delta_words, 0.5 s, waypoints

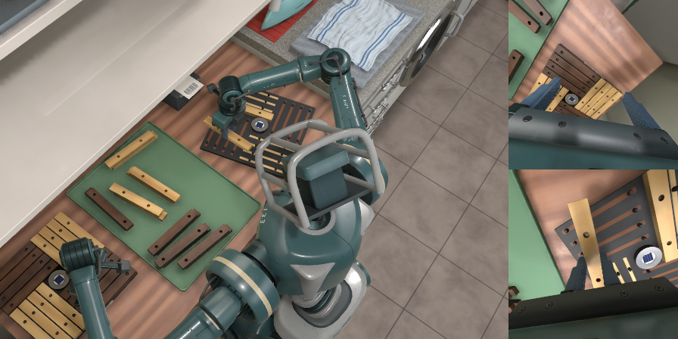R 10 1474 1014, -1 100 0, 59 1 81, 25. L -299 1342 454, 0 100 0, -18 0 -98, 110. Base. Camera 2399, 5 86 51, 100 -6 0

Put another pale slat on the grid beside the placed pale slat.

R right 52 away 111 ccw 11 close 25 L right 0 B500500500
